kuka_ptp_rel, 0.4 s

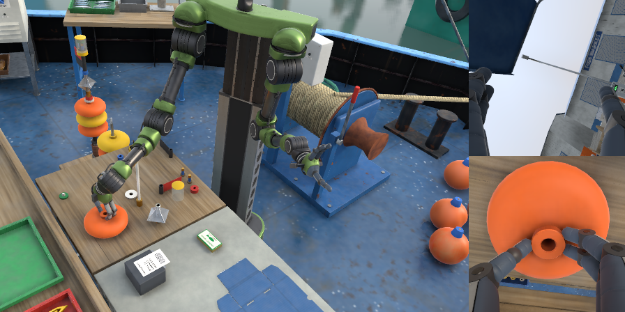R joints -2 37 47 -39 -93 -77, 666 -268 877, 1 0 -100, 17 99 0, 35, tips 0 -26 145, 12 26 146, -12 26 146. L joints 44 -20 141 1 -35 -1, 402 524 1298, 59 55 58, 43 40 -81, 126, tips 0 75 145, 12 -74 147, -12 -74 147. Torso joints 706. Base. Camera 1544 608 2178, -73 -28 -63, -43 90 10

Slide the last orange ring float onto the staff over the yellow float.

R: PTP_REL {A1 -0.04, A2 -0.05, A3 0.07, A4 0.00, A5 -0.03, A6 0.02}
R: GRIP(17.8)
R: SET_thumb({thumb_x 0.0, thumb_y 13.0, thumb_z -6.1})
R: SET_index({index_x 0.0, index_y -11.6, index_z -4.6})
R: SET_middle({middle_x 0.0, middle_y -10.8, middle_z -4.1})
L: PTP_REL {A1 0.04, A2 -0.01, A3 0.00, A4 0.08, A5 0.01, A6 -0.06}
